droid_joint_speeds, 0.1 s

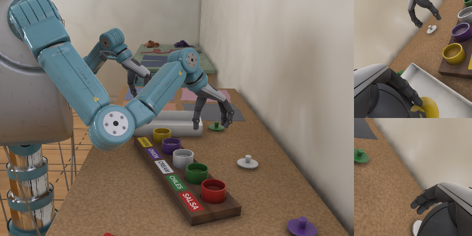R joints 27 32 -13 112 24 -89 26, 510 -297 112, 0 0 -100, 100 -9 0, 80, tips 15 -1 124, 22 94 125, 4 94 126. L joints 40 17 -50 125 27 -94 29, 398 15 132, 0 -1 -100, -80 60 0, 9, tips 15 -33 124, 21 -56 125, 4 -59 125. Torso joints 358. Base. Camera -26 -1120 458, 43 84 -32, 89 -45 3

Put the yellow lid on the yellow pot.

[0.34, 0.00, 0.05, -0.67, 0.01, 0.12, -0.11, 0.17, 0.000, 0.000, 0.000, 0.000, 0.000, 0.000, 0.000, 0.000, 0.000, 0.31, -0.31, -0.40, -0.37, -0.09, 0.09, 0.29, 1.00, 0.000, 0.000, 0.000, 0.000, 0.000, 0.000, 0.000, 0.000, 0.000, 0.001, 0.000, 0.000, 0.00]
